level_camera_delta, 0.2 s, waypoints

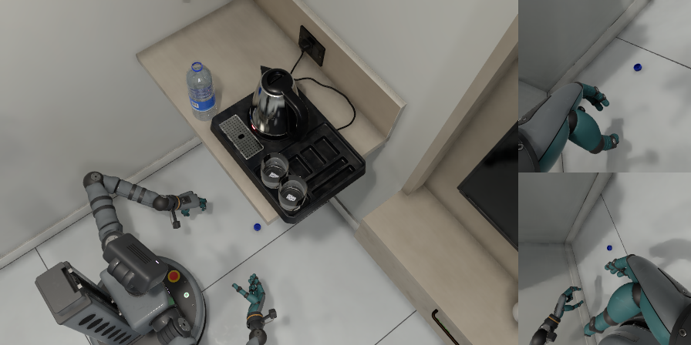R -45 1887 425, -60 0 80, 58 69 44, 96, tips 15 -12 123, 21 106 124, 4 107 126, -13 107 122, -28 105 102. L -262 2004 750, 5 100 2, -89 5 -45, 52, tips 15 -13 124, 24 -81 126, 6 -80 126, -10 -40 66, -21 -39 60. Camera 2193, 0 91 42, 100 0 0

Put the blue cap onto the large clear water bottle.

R500500500500500499500t500500500i500500500m500500500r500500500l500500500 L530510500500500500499t500500500m500501500r500500499l501500500
